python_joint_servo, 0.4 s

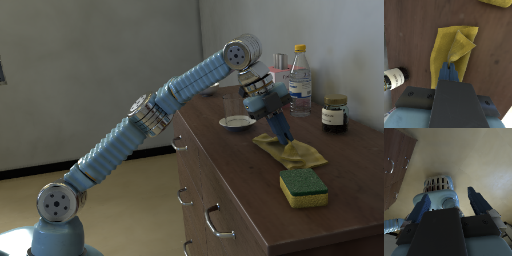R joints -19 11 7 63 -21 114 19, 425 -202 130, 0 0 -100, 0 -100 0, 94. L joints 36 38 72 44 -70 95 -47, 620 442 43, 39 11 -91, -64 -68 -36, 4. Torso joints 235. Camera 926 -362 354, -55 78 -30, 83 55 -9
right.servo_j([-0.336, 0.199, 0.120, 1.095, -0.369, 1.982, 0.330])
right.gripper.move(0.094)
left.servo_j([0.633, 0.662, 1.256, 0.775, -1.215, 1.652, -0.812])
left.gripper.move(0.004)
torso.move(0.235)

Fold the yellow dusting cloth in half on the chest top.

left.servo_j([0.637, 0.664, 1.255, 0.781, -1.215, 1.642, -0.809])
left.gripper.move(0.000)
